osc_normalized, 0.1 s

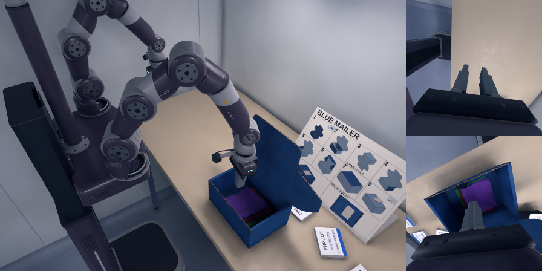R 366 -376 173, -5 0 -100, 20 98 -1, 0. L 354 187 246, -1 0 -100, 100 -1 -1, 28. Base. Camera -64 -870 951, 38 65 -66, 85 -53 -3

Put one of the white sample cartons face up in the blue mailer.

[0.001, -0.029, 0.017, 0.000, -0.015, 0.096, 1.00, 0.000, 0.000, 0.000, 0.000, 0.000, 0.000, 0.40, 0.000, 0.000, 0.000]
